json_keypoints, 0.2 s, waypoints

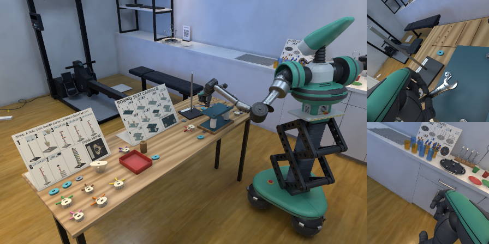R 546 -363 169, 27 22 -94, 64 -77 1, 34, tips 16 13 110, 15 80 110, 6 44 74, -10 40 66, -21 39 60. L 299 622 164, -2 1 -100, -100 3 2, 3, tips 17 -34 106, 18 -58 108, 7 -45 63, -10 -43 56, -22 -42 51. Base. Camera -1167 1261 940, 83 -27 -49, -30 -95 1
{"right": {"points": [514.2, -388.6, 281.6, 529.3, -341.8, 168.9, 563.7, -383.4, 169.2], "thumb": [15.5, 12.9, 109.7], "index": [15.2, 80.0, 110.3], "middle": [6.1, 43.8, 74.4], "ring": [-10.0, 40.0, 65.9], "little": [-21.0, 39.3, 59.6]}, "left": {"points": [301.6, 621.0, 283.8, 287.9, 622.7, 164.0, 310.9, 622.1, 163.6], "thumb": [17.4, -33.8, 106.0], "index": [18.4, -58.3, 107.8], "middle": [6.7, -45.5, 62.5], "ring": [-10.1, -43.2, 55.6], "little": [-21.9, -41.8, 50.7]}, "base": [0.0, 0.0, 0.000]}

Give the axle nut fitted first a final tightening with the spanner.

{"right": {"points": [514.2, -388.7, 281.5, 529.3, -341.9, 168.8, 563.7, -383.5, 169.1], "thumb": [15.6, 13.0, 109.7], "index": [15.2, 79.9, 110.2], "middle": [6.3, 43.7, 74.8], "ring": [-10.0, 40.1, 65.2], "little": [-21.5, 39.3, 58.9]}, "left": {"points": [304.9, 618.3, 284.5, 293.3, 622.6, 164.7, 312.7, 617.9, 164.3], "thumb": [17.7, -39.5, 102.9], "index": [19.5, -52.1, 104.6], "middle": [6.8, -45.5, 62.4], "ring": [-10.2, -43.5, 55.5], "little": [-21.5, -41.9, 50.6]}}
